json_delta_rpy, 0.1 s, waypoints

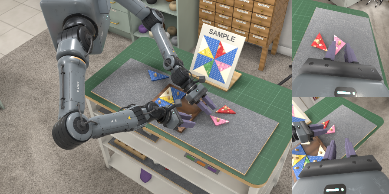R 441 -270 154, 74 30 -60, 37 -93 0, 30. L 540 -125 71, 67 -50 -55, -60 -80 0, 30. Base. Camera 420 -1189 1217, -12 70 -70, 99 7 -9

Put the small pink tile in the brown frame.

{"right": {"position": {"x": -0.5, "y": 1.1, "z": 0.9}, "rotation": {"roll": -0.2, "pitch": 0.1, "yaw": 0.1}}, "left": {"position": {"x": 16.1, "y": -13.8, "z": -15.0}, "grip": 0.28}, "base": {"forward": 0.2, "left": -0.1, "turn_left": 0.0}}
